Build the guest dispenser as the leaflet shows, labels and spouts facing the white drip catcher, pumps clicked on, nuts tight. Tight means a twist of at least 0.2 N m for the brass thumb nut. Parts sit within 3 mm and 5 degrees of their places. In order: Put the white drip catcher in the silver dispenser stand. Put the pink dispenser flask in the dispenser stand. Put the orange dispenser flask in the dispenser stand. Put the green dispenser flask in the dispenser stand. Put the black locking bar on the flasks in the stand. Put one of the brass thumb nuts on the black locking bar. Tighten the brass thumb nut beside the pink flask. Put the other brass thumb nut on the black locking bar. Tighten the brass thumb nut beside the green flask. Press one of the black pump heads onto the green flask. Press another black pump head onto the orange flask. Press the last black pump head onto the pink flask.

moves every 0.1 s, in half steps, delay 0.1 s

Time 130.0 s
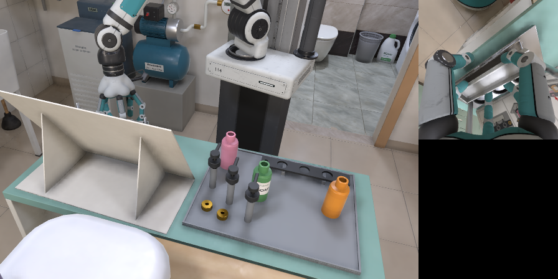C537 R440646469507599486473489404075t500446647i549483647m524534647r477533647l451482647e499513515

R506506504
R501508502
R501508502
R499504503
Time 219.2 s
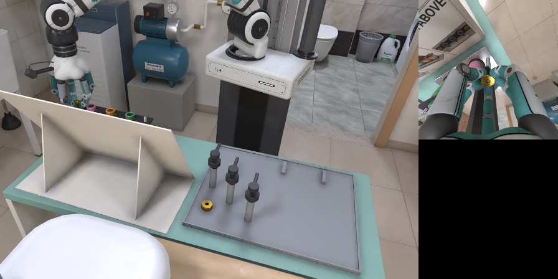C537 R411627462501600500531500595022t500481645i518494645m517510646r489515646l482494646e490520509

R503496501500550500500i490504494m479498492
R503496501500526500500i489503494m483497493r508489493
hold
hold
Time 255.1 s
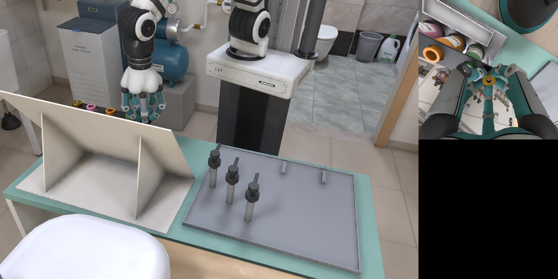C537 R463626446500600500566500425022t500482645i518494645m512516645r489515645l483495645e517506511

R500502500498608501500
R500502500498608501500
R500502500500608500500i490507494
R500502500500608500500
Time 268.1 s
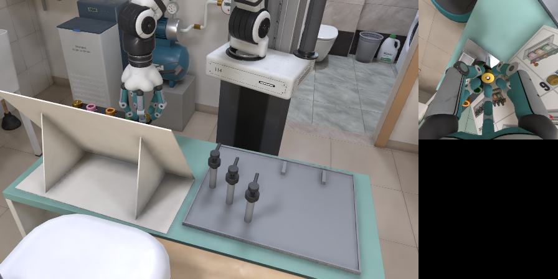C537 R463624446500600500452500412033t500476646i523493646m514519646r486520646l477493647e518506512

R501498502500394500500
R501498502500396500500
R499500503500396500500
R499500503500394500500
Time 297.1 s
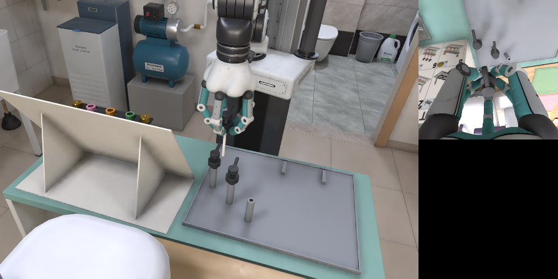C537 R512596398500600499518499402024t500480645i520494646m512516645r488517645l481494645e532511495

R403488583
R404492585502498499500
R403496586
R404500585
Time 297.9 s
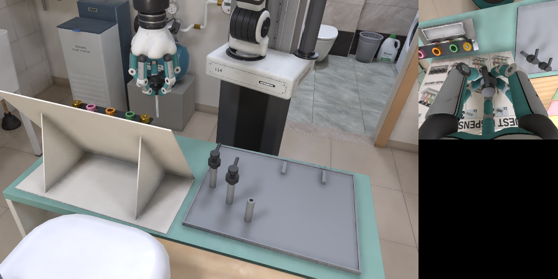C537 R471596433500600499519499402024t500480645i520494646m512516645r488517645l481494645e525503514

R411520577
R423524569
R448526547
R471526526
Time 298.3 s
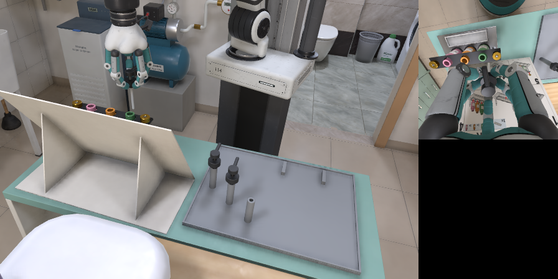C537 R453601448501600499519499402024t500480646i520494646m512516645r488516645l481494645e520504517

R490516512
R498504505501500502500
hold
hold
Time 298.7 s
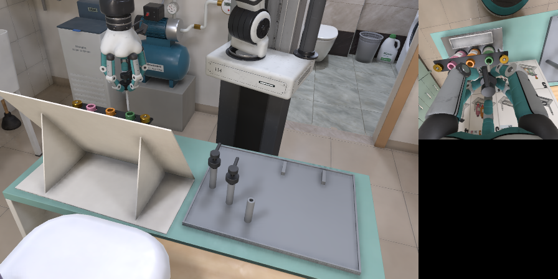C537 R451604450500600500520500402024t500480646i520494646m512516645r488516645l481494645e518504517

hold
R503504501500492500500
R504510500500484500500
R503514501500486500500
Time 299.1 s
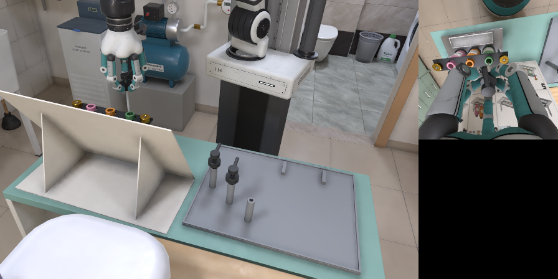C537 R451604450500600500523500403024t500480646i520494646m512516645r488516645l481494645e518504517

R501518502
R499534503
R499552503
R501560502
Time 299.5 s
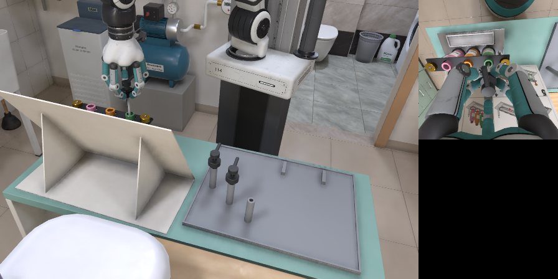C537 R451610449500600500528500404025t500480646i520494646m512516645r488517645l481494646e517505516

R502558504
R502546504
R502534504
R501528502
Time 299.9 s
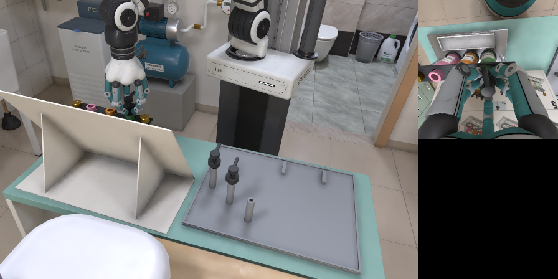C537 R452622450500600500527500404025t500479646i520494646m512517645r488517645l481494646e514507512

R499526503
R499516503
Rt500515492m489483489r511483489l520507488
R500506500
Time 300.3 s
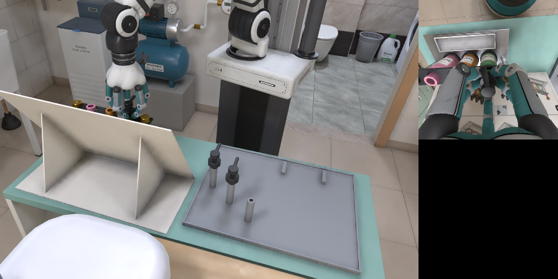C537 R452625450499600500527500404025t500479646i520494645m512517645r488516645l481494646e512508511

R500498500500500500500i479507487m488483488r512483488
R501494502
R501490502
R501488502
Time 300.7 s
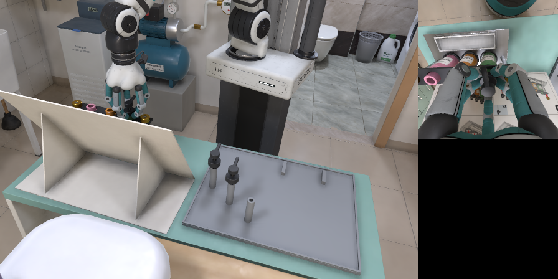C537 R452625449499600500527500404025t500479646i520494646m512517645r488517645l480494646e513508511

R499488503
hold
hold
Ri480507488
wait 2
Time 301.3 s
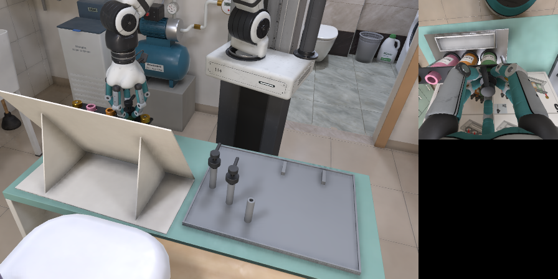C537 R452624449500600500527500404025t500479646i520494646m512517645r488517645l480494646e513507511

R501496502498508501500i480506488m489483489r511483489
R501498502498514501500
R501502502500514500500
R499504503500510500500
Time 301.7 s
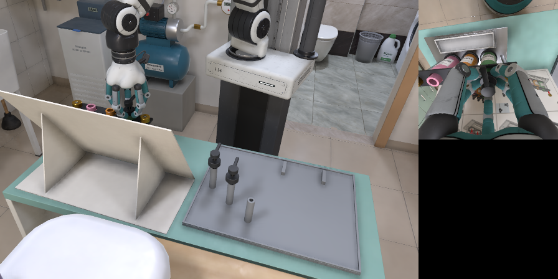C537 R452624449499600499521500402025t500479646i520494646m512517646r488517646l480494646e513507511

Rr511484489l519506489
hold
R502500504
hold
hold
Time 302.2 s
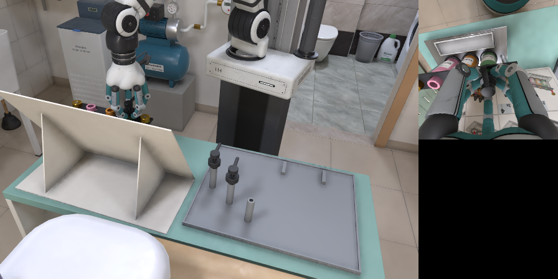C537 R451625450499600500518500402025t500479646i520494646m512517646r488517646l480494646e513508511

hold
R501498502t500508496i490503495m494492495r506491495l510503495
Rt500499500i499500500m500499500r500499500l501500500
Ri501500500m501500500r500501500l499500500
R499498503m501500500
Rt500500499i500500499m500500499r500500499l500500499
Rt500499499i501500499m500501499r499500499l499500499
R501498502t500495500i504498500m502504500r497504500l495498500
R501494502t500490500i509497500m506508500r494508500l490497500
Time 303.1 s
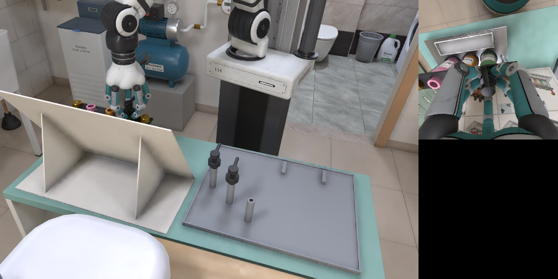C537 R451625449499600500518500402030t500477646i522493646m514519646r487519646l478493646e513508511

R501476502t500489501i511496501m507510501r493510501l489496501
R501454502t500489501i512496501m507510501r493510501l489496501
R506434499t500489501i511496501m507510501r493510501l489496501
R517424494498500501500t500489500i511496500m507509500r493510500l489496500
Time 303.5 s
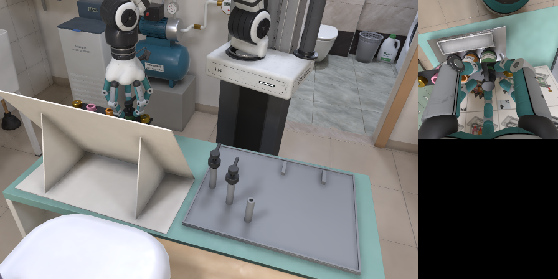C537 R452618449499600500518500402057t500463647i535489647m521530647r479529646l466489647e516506514

R548438475489500510500t500489500i511497500m507510500r493510500l489496500
R579460457476500519500t500489500i512497500m507510500r493509500l489496500
R597476448464500523500t500489500i512497500m507510500r493509500l489497500
R599482447456500525500t500489500i511496500m507509500r493509500l488497500
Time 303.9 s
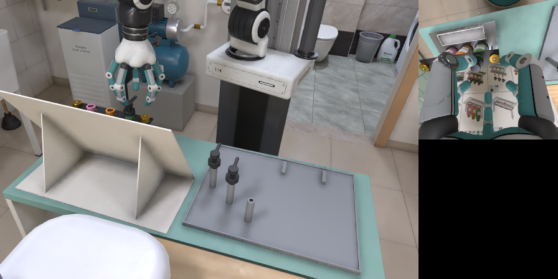C537 R461608444492599491519493402082t500451647i546485647m529540647r471540647l454485647e525502521

R600488444453498522500t500489500i511496500m507509500r493510500l488497500
R603492442452498516500t500489500i511496500m507509500r493510500l488496500
R607496438460496505500t500489500i511496500m507510500r493510500l489496500
R612500433470496495500
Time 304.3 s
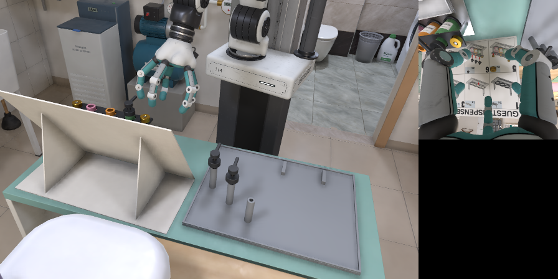C537 R482605431477589460522465409110t500437647i560481647m537551647r463551647l440481647e538499534

R615504430480494488500
R615510427487494484500
R608516431494494483500
R599524438496494484500
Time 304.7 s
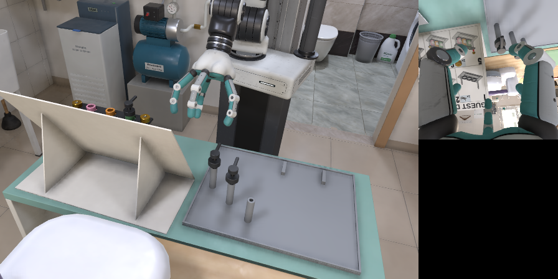C537 R506605416483583446522450416126t500430647i567478647m542557647r458557647l433478647e538499533

R570532457496496488500
R540532477
R516520492498498496500
hold
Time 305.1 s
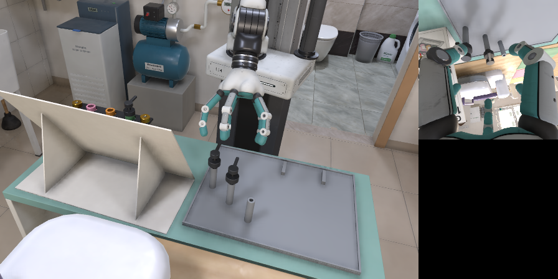C537 R522611406491583444520447418126t500429647i567478647m542558647r458557647l433478647e538500523

hold
hold
hold
R498506492510500497500t500504500i498501500m499498500r502498500l502501500
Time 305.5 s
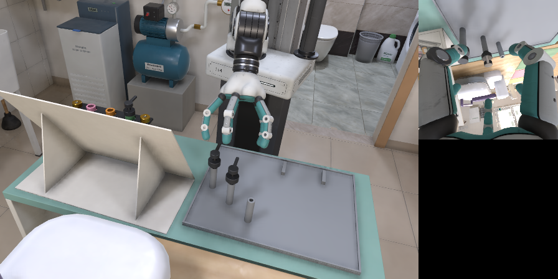C537 R523612406492582444520446418126t500429647i567478647m542558647r458557647l433478647e538500523

R497516481521500496500t500508500i494502500m496495500r504495500l505502500
R495522473536502495500t500511500i491503500m495492500r505492500l509503500
R494524471546502492500t500509500i490504500m494491500r506491500l510503500
R493526470552500491500i490504500m493491500r506491500l510503500
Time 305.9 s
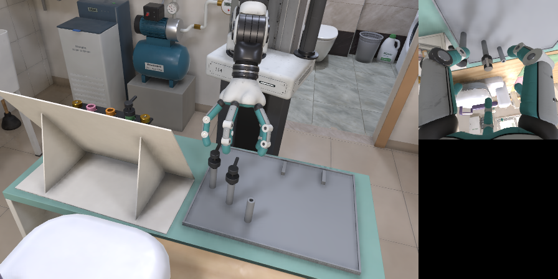C537 R523616402494592461518462409110t500439647i560480647m538552647r463552647l439480647e536504509

R493528470552500491500t500503500i489504500m493491500r507491500l511503500
R493530474544502493500t500504500i489503500m493491500r507491500l511503500
R494530480534502496500t500506500i489503500m493491500r507490500l511504500
R497536490519500497500t500508500i489503500m493490500r507490500l511504500
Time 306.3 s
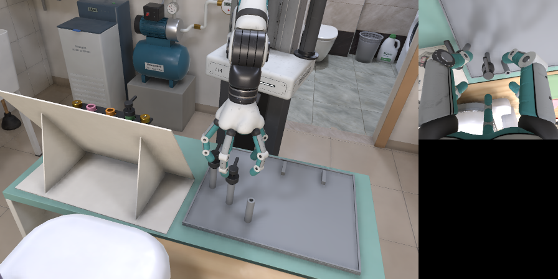C537 R522622397499600491517492402092t500443647i549484647m531542647r469542647l450484647e534512492

R499542498t500509500i489504500m493490500r507490500l511504500
R500538504500500500500t500510500i489504500m493490500r507491500l511504500
R500528504t500511500i489504500m493491500r507491500l511504500
R499516503t500511500i488504500m493491500r507491500l511504500
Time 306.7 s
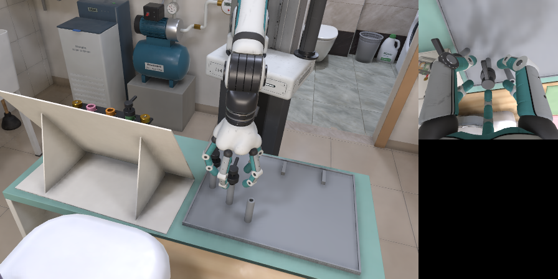C537 R521631395500600500517500401065t500454647i536488647m522531647r478531647l463488647e533518484

R499506503t500511499i488504499m493491499r507490499l512503499
R499500503t500511499i494502499m496495499r504495499l507502499
Rt500511500i494502500m497495500r503495500l506502500
Rt500511500i496501500m497496500r503496500l505502500
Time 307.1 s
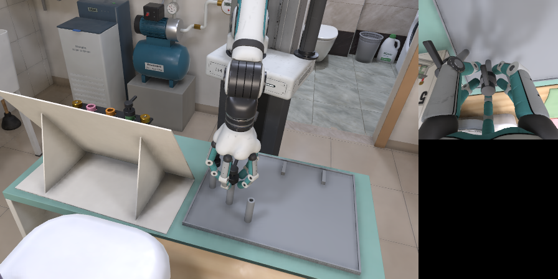C537 R521633395500600500517500401039t500468646i524493647m515521647r485520646l476492647e533519483

Rt500502499i495502498m497496498r503496498l505502498
Rt500510494i481506490m489484490r511484490l519506490
Rt500513492i477507486m486481487r514481487l523507486
R499492503t500518490i470510480m483476481r517476481l530510480
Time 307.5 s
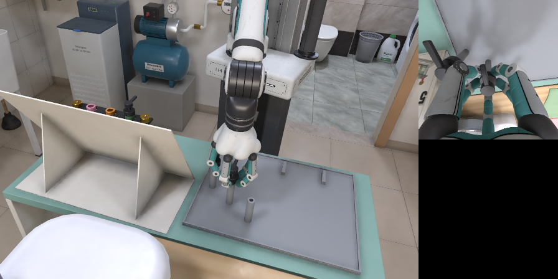C537 R521633395500600500517500401027t500477645i520493646m512517645r488516646l480493646e533519483

R499482503t500523486i464512472m479472474r521472474l535513472
R499462503t500523485i464512471l535513471
R499444503i465512472l535512472
R499432503t500522486i466512473m480473475l534512473
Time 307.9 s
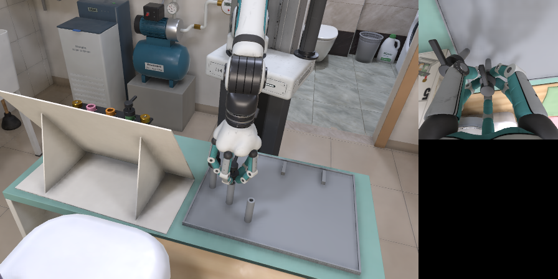C537 R521630395500600500517500401024t500478644i518494646m511515645r489515645l481494646e533518484

R499430503i465512472m479472474l535512472
R499442503t500522486r521472473
R499458503
R499480503
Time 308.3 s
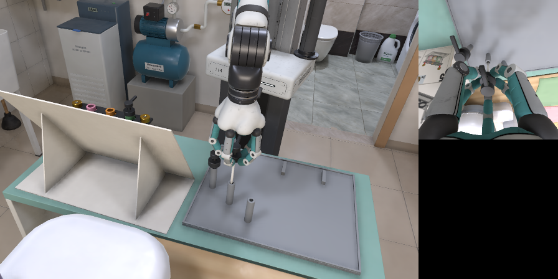C537 R521616395500600500517500401023t500479644i518494646m511515645r489515645l481494645e533514489

R499492503
hold
hold
hold
R495474507
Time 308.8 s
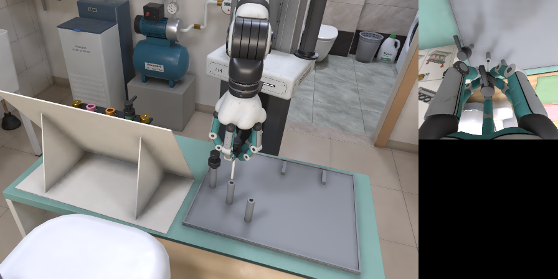C537 R521614395500600500517500401023t500479644i518494646m511515645r489515645l481494645e534514490

R486448512
R461428529
R435426549
R415432562
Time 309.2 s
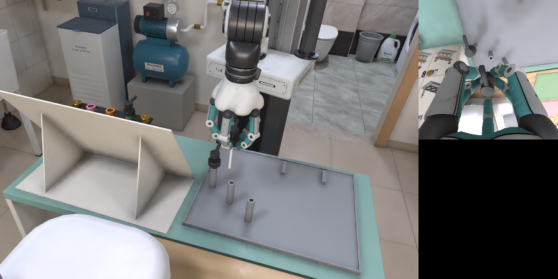C537 R518605398500600500517500401023t500479644i518494646m511515645r489515645l481494645e533511494

R405446569
R400462572
R399472575
R397480575
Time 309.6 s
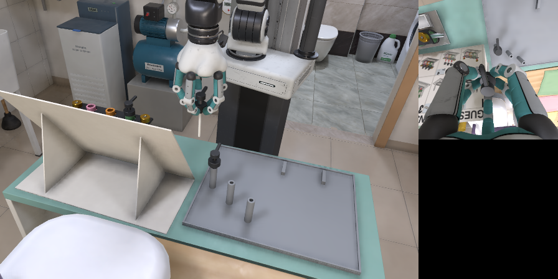C537 R496593413500600499517499401023t500479644i518494646m511515645r489515645l481494645e528505508

R395484576
R395490576
R395496576
R395504576
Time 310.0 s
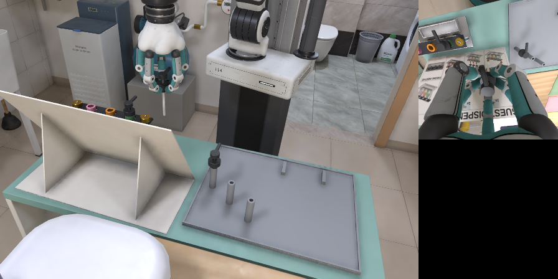C537 R476590427500600499517499401023t500479644i518494646m511515645r489515645l481494645e525504513

R394508575
R396514574
R400522572
R409534567
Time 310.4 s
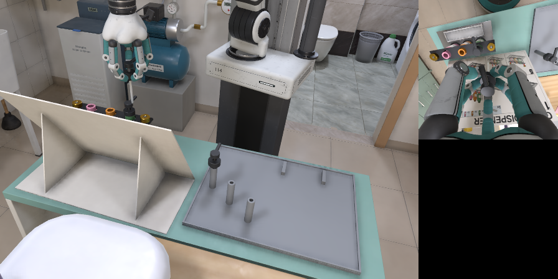C537 R454592442501600499517499401023t500479644i518494646m511515645r489515645l481494645e519504516

R424544557
R453544535
R480538517
R495520507
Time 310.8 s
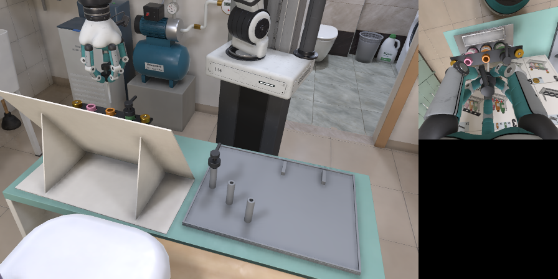C537 R438601453501600500517500401023t500479644i518494646m511515645r489515645l481494645e512507515

Ri465512471m479472473r522472473
R501498502
hold
hold
R502504499
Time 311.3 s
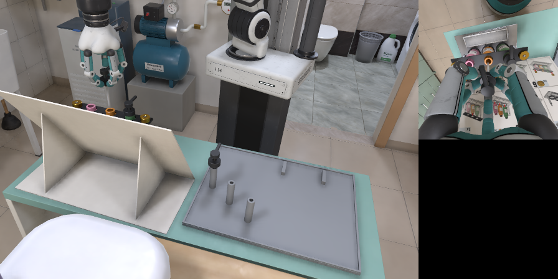C537 R437604454500600500517500401023t500479644i518494645m511515645r489515645l482494645e511507515

R502510499
R502514499
R501518502
R501534502
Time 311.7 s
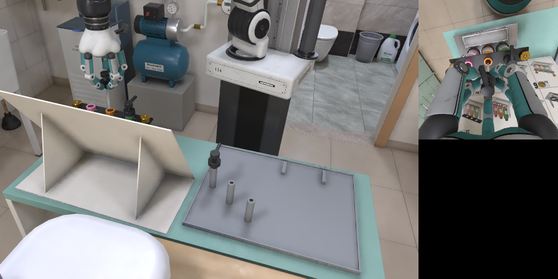C537 R437606453500600500517500401023t500479644i518494645m511515645r489515645l482494645e510507514

R501552502
R501560502
R501558502
R501546502t500521487l536513471
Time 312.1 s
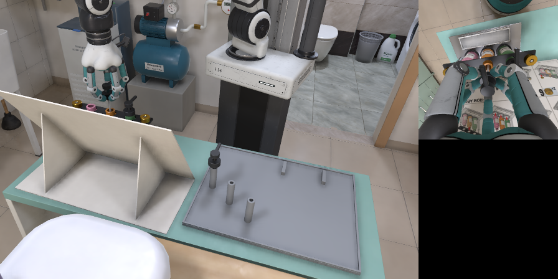C537 R437616453500600500517500401024t500479644i519494646m511515645r489515645l481494646e508509512

R502536504i464512470r523472472
R499528503l536513471
R501526502m478472473
R501516502
